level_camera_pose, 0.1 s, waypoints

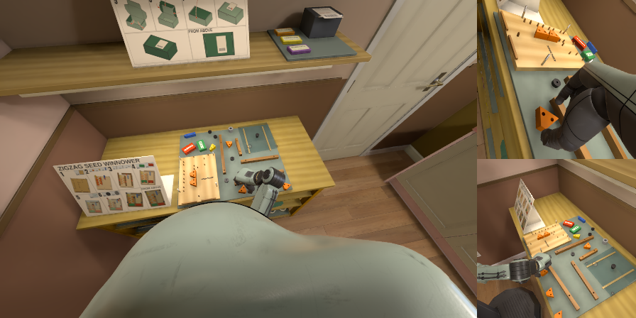R 28 788 339, 0 100 0, -79 0 61, 33, tips 20 20 148, 19 93 150, 8 52 90, -13 49 80. Base. Head -20 57. Camera 855, 0 84 55, 100 0 0
R507697335500600500421500561033t500500500i500500500m500500500r500500500 B500500500 E500500

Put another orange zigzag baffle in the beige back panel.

R507701335500600500421500561026t500505500i500495500m500500499 E502500
